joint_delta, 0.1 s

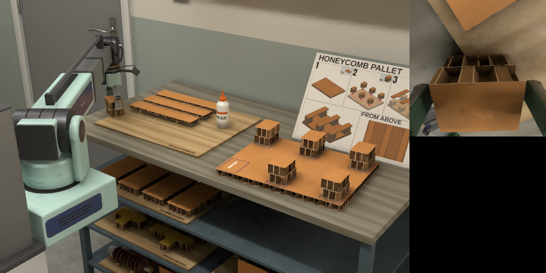R joints -35 91 138 138 0 -91 62, 652 425 42, 0 0 -100, -45 -89 0, 96. Torso joints 622. Camera -731 -1151 843, 70 58 -41, 63 -78 -2

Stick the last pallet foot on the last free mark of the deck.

R500500500500500500500476
